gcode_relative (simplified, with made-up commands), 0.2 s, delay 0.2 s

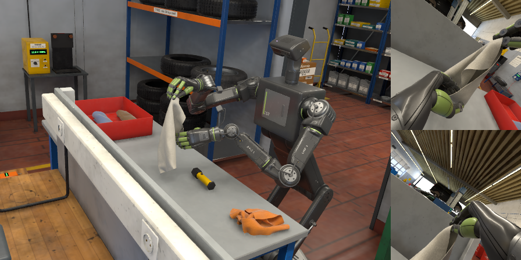R 607 -83 1223, 79 21 -57, 56 14 82, 0, tips 16 43 125, 22 52 126, 2 47 126, -13 46 122, -28 49 109. L 568 -73 1055, 27 -90 -33, -96 -29 0, 26, tips 15 -27 124, 21 -67 125, 4 -68 125, -12 -68 122, -28 -71 110. Base. Camera 1379 1242 1670, -52 -78 -36, -84 53 8

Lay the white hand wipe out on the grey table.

T2 G91 G1 X0.0 Y0.0 Z0.0 A0.0 B0.0 C0.0 S13.6
T2 M100 (thumb) 0.1 -2.0 0.0
T2 M100 (index) 0.0 3.0 0.1
T2 M100 (middle) 0.0 2.8 0.0
T2 M100 (ring) 0.0 2.7 0.0
T2 M100 (little) 0.0 4.2 0.0
